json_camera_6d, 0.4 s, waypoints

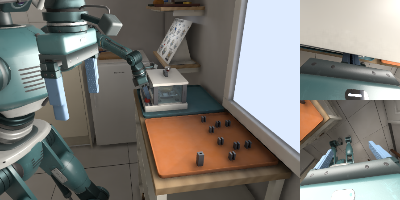R -132 -3 412, 2 92 40, -20 40 -90, 110. L -9 -20 1129, 31 85 42, 14 40 -91, 4. Base. Camera 501, -2 -92 -40
{"right": {"position": [-0.132, -0.003, 0.412], "rotation": [0.979, 0.067, -0.193, -0.203, 0.397, -0.895], "gripper": 0.110}, "left": {"position": [-0.009, -0.020, 1.129], "rotation": [0.938, -0.346, -0.002, 0.144, 0.398, -0.906], "gripper": 0.004}, "base": [0.000, 0.000, 0.000]}

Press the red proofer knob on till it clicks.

{"right": {"position": [-0.131, -0.004, 0.412], "rotation": [0.979, 0.067, -0.192, -0.203, 0.396, -0.895], "gripper": 0.110}, "left": {"position": [-0.025, -0.070, 1.105], "rotation": [0.942, -0.336, 0.004, 0.145, 0.395, -0.907], "gripper": 0.050}, "base": [0.000, 0.000, 0.000]}
